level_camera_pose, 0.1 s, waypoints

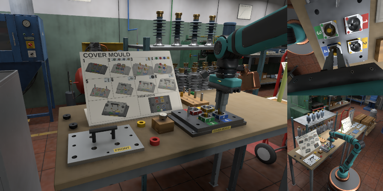R 300 246 646, 0 100 0, -40 0 92, 12. Base. Camera 315, 0 30 95, 100 -1 0
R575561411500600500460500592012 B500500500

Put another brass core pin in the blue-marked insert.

R575563411500600500460500592000
